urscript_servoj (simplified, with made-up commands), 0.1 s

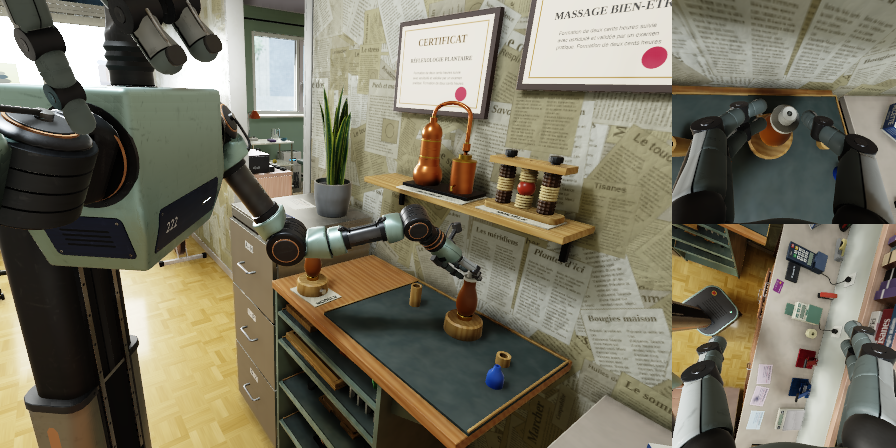R joints 66 108 126 -47 109 -108, 249 -366 1497, 42 10 -90, 78 -54 30, 126, tips 0 -75 146, 12 74 147, -12 74 147. L joints 25 9 82 -7 -61 126, 707 362 1046, 70 26 -66, 49 -85 20, 38, tips 0 28 145, 12 -27 146, -12 -27 146. Torso joints 861. Base. Camera 396 -608 1497, -5 95 -32, 100 6 4
right: servoj([1.1487, 1.8864, 2.1973, -0.8123, 1.9075, -1.8823])
right: rq_move(0)
right: set_thumb([0.000, -0.075, 0.146])
right: set_index([0.012, 0.074, 0.147])
right: set_middle([-0.012, 0.074, 0.147])
left: servoj([0.4395, 0.1638, 1.4238, -0.1205, -1.0611, 2.1909])
left: rq_move(178)
left: set_thumb([0.000, 0.028, 0.145])
left: set_index([0.012, -0.027, 0.146])
left: set_middle([-0.012, -0.027, 0.146])
set_torso([0.861])
set_base([0.000, 0.000, 0.0000])

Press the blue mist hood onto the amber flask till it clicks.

right: servoj([1.1506, 1.8845, 2.1982, -0.8121, 1.9089, -1.8804])
left: servoj([0.4326, 0.1736, 1.4471, -0.0948, -1.0652, 2.1604])
left: rq_move(170)
left: set_thumb([0.000, 0.031, 0.145])
left: set_index([0.012, -0.030, 0.146])
left: set_middle([-0.012, -0.030, 0.146])
set_base([0.000, 0.000, -0.0003])
